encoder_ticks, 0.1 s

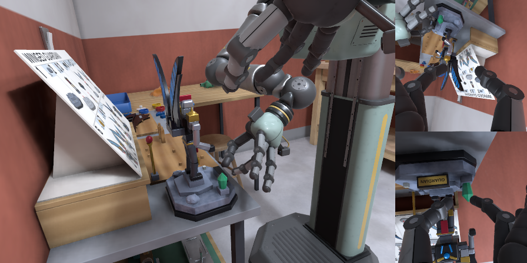R joints 52 -5 -92 94 -30 -95 31, 486 192 79, 81 8 -58, -6 100 4, 26, tips 0 -22 144, 23 97 133, 0 22 146, -23 96 135. L joints 124 77 -115 96 -66 37 -36, 547 370 303, 26 -61 -75, 92 40 -1, 44, tips 0 32 145, 23 -103 129, 0 -30 147, -23 -102 129. Torso joints 747. Base. Camera 706 629 345, -29 -89 -34, -94 34 -8
2640,1995,1006,3115,1706,971,2405,26,0,-22,144,23,97,133,0,22,146,-23,96,135,3460,2920,742,3136,1303,2472,1635,44,0,32,145,23,-103,129,0,-30,147,-23,-102,129,747,0,0,2048

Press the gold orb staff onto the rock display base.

2633,2084,1037,3230,1676,989,2374,28,0,-23,145,23,102,130,0,22,146,-23,103,130,3460,2919,743,3137,1303,2472,1635,44,0,32,145,23,-103,129,0,-29,146,-23,-102,130,747,0,0,2048
